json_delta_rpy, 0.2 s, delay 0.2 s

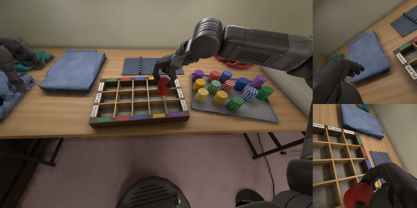R 501 -126 143, -1 -1 -100, 77 64 -1, 35, tips 15 20 124, 24 71 126, 6 70 125, -10 41 64, -22 39 59. L 497 284 237, 0 0 -100, -100 0 0, 96, tips 15 12 123, 21 -106 124, 4 -106 125, -13 -107 122, -28 -104 102. Base. Head -11 43. Camera 155 -16 467, 59 -14 -79, -19 -98 3

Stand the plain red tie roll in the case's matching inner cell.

{"right": {"position": {"x": 10.3, "y": 45.5, "z": -1.0}, "grip": 0.34}, "left": {"position": {"x": -0.1, "y": 0.3, "z": -0.1}}}
